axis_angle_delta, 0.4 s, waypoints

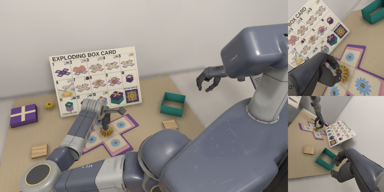R 445 -266 168, 17 17 -97, 67 70 24, 18, tips 15 30 124, 24 63 125, 6 63 125, -10 40 66, -22 39 60. L 538 205 63, 0 0 -100, -88 47 0, 23, tips 15 -29 124, 24 -66 125, 6 -67 125, -10 -40 66, -21 -39 59. Camera -149 405 816, 67 -38 -64, -48 -87 2

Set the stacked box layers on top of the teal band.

right position: 0.0 0.0 0.1; rotation: -0.24 0.95 0.17 0.3; gripper: 1.8; thumb: 0.0 0.0 0.0; index: 0.0 0.0 0.0; middle: 0.0 0.0 0.0; ring: 0.0 0.0 0.0; little: 0.1 0.0 -0.1
left position: 0.0 0.0 -0.8; rotation: 0.85 -0.08 -0.53 0.5; gripper: 2.4; thumb: -0.1 0.1 0.0; index: 0.0 0.0 0.0; middle: 0.0 0.1 0.1; ring: 0.0 0.0 0.1; little: 0.0 0.0 0.1
